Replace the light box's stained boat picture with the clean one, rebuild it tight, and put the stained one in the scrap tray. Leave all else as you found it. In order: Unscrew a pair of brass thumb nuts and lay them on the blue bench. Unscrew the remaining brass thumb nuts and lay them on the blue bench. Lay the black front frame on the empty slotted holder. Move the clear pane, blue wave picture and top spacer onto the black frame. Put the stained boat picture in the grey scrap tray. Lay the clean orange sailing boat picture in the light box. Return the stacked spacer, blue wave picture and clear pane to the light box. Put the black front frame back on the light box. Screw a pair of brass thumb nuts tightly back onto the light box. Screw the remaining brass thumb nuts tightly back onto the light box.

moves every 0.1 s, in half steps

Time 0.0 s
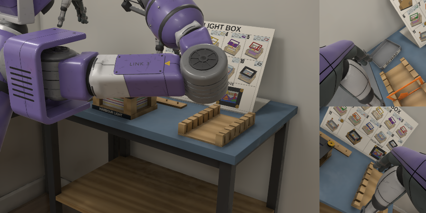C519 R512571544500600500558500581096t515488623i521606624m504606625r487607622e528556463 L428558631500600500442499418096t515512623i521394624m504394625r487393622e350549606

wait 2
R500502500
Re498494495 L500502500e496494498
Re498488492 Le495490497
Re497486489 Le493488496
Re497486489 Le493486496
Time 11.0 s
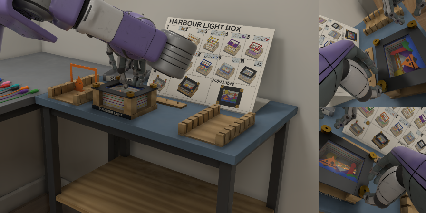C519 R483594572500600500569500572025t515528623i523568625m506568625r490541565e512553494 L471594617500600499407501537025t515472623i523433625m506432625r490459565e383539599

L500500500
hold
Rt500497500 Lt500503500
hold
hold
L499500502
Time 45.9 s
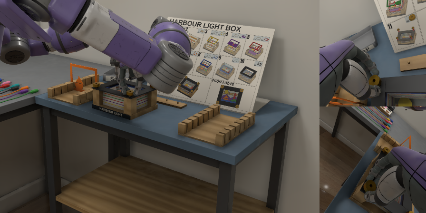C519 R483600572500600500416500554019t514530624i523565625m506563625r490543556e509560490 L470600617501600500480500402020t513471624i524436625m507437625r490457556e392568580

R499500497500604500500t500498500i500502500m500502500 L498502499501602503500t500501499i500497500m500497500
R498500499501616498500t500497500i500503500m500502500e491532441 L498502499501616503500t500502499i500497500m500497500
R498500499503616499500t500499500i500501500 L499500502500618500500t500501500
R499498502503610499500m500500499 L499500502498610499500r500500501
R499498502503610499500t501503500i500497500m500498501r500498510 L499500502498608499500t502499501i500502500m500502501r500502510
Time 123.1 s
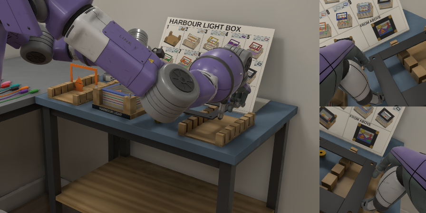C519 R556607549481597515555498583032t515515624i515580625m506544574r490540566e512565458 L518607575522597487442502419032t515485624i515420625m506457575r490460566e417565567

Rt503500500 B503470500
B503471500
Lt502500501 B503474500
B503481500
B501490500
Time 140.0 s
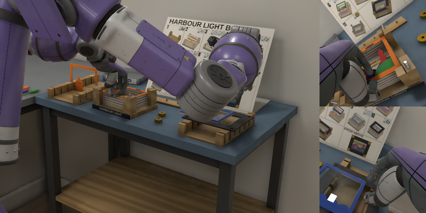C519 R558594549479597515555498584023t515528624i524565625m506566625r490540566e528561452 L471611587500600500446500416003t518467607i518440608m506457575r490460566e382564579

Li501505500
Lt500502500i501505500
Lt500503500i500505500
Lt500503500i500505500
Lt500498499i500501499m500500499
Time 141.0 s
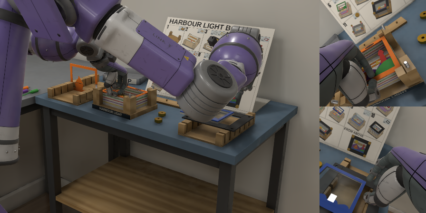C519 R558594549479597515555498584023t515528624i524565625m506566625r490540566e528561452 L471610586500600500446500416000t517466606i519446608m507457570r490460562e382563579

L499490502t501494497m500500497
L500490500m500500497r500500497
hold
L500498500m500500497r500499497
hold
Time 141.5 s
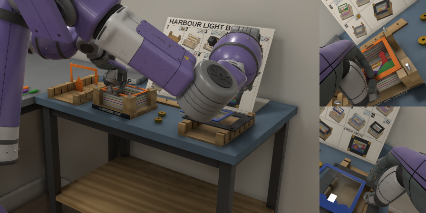C519 R558594549479597515555498584023t515528624i524565625m506566625r490540566e528561452 L471608587500600500446500416000t518466606i519446608m507456566r490459558e382563579

Lm500500497r500499498
hold
L500490500e501490507
L500476500i501507496m500499499r500499499
L500456500
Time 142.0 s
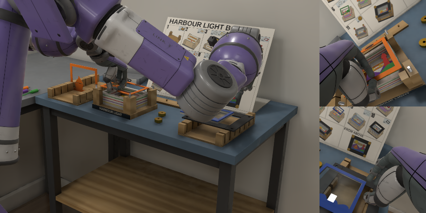C519 R558594549479597515555498584023t515528624i524565625m506566625r490540566e528561452 L471605587500600500446500416000t518466607i519446608m507456563r490458556e383561580

L499440502
L496434520499496502500
L494436545496490503500
L491440577493484505500
L486446603490478506500e503454524
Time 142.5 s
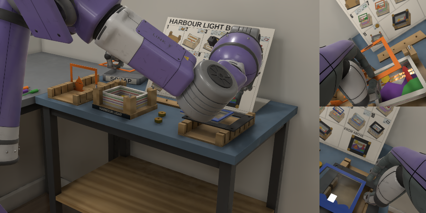C519 R558594549479597515555498584023t515528624i524565625m506566625r490540566e528561452 L469589598498600497454496411000t518466607i519446608m507455563r490458556e384554585

L483470618488476505500
L481498626488474505500
L482532615490476506500
L484550603491478504500
L487550579494484503500
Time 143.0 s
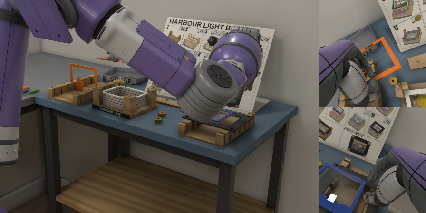C519 R558594549479597515555498584023t515528624i524565625m506566625r490540566e528561452 L465593627495599485474484405000t518466607i519446608m507455563r490458556e388549587

L490536553496490503500
L496518525
L498508508502498501500
hold
hold
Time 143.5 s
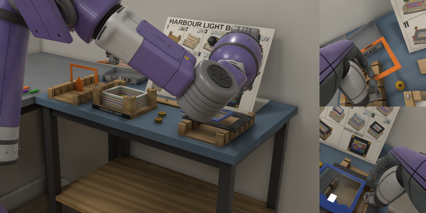C519 R558594549479597515555498584023t515528624i524565625m506566625r490540566e528561452 L464596632494598484478483404000t518466607i519446608m507455563r490458556e391549587

hold
B505503500
B517509500
B530515500
B542521500
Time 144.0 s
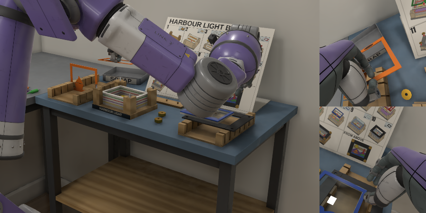C519 R559594558479597516555498584023t515528624i524565625m506566625r490540566e529561459 L465596641494599484478483404000t518466607i519446608m507455563r490458556e392549594

B550525500
B554527500
B553526500
B548524500
B537519500
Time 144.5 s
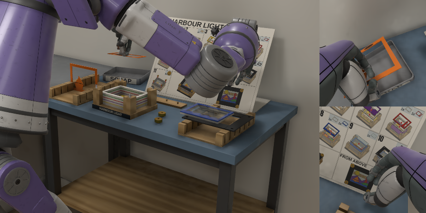C519 R564594589479597515555499584023t515528624i524565625m506566625r490540566e534561489 L470597672494598483478483404000t518466607i519446608m507455563r490458556e397549623

B525513500
B512506500
hold
hold
hold
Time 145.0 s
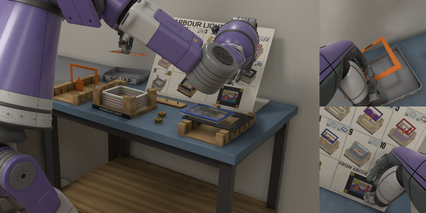C519 R565594593479597515555498584023t515528624i524565625m506566625r490540566e535561496 L471596676494599484477483404000t518466607i519446608m507455563r490458556e398549631

hold
hold
hold
hold
L498516499
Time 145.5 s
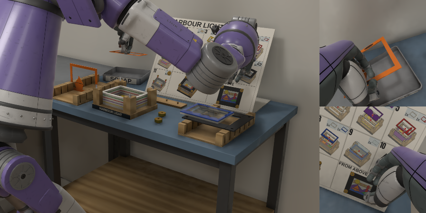C519 R565594593479597515555498584023t515528624i524565625m506566625r490540566e535561496 L471597676494599484477483404000t518466607i519446608m507455563r490458556e398549631

L496534498
L497542496
L497538496
L499524497
hold
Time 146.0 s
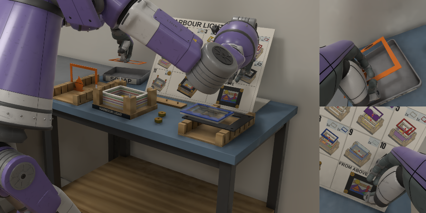C519 R565594593479597515555498584023t515528624i524565625m506566625r490540566e535561496 L470605675494599484477483404000t518466607i519446608m507455563r490458556e397553629

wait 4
L498500499
hold
hold
hold
L500510500
L500522500
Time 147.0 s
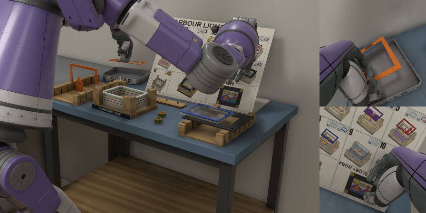C519 R565594593479597515555498584023t515528624i524565625m506566625r490540566e535561496 L470606675494599484478483404000t518466607i519446608m507455563r490458556e397553629

L499536497
L498542499
L498542499
L500536500
L500530500
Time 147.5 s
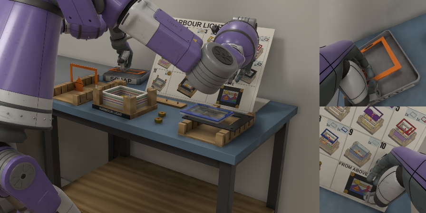C519 R565594593479597515555498584023t515528624i524565625m506566625r490540566e535561496 L470616675494598484478483404000t518466607i519446608m507455563r490458556e398557627

L500524500t499495498i501505497r500499500
Lt500498499i501502499r500499500
L500504500t500501500i500499500r500501500
Lt501502500r500501500
Lt500503500i499497500
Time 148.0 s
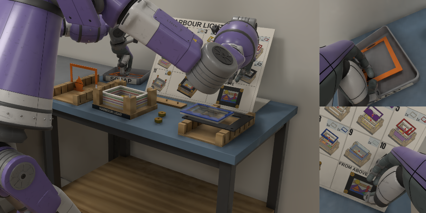C519 R565594593479597515555498584023t515528624i524565625m506566625r490540566e535561496 L470619675494599484477483404001t518466607i519446608m507455563r490458556e399558626

Lt500506501i499492500m500501504r500501503
Lt500503500i499492500m500501507r500501505
Lt500501500m500502507r500500507
Lm499500506r500501506
Lt500499500m499500505r500501505
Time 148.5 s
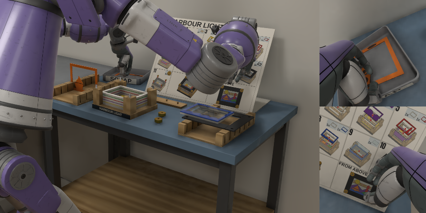C519 R565594593479597515555498584023t515528624i524565625m506566625r490540566e535561496 L470619675494599484477483404008t518470607i518437608m507457571r490459563e399558626

hold
hold
R485496503 L500488500m500499501
R466490509498500499500 L500476500
R433480519497500496500 L500460500
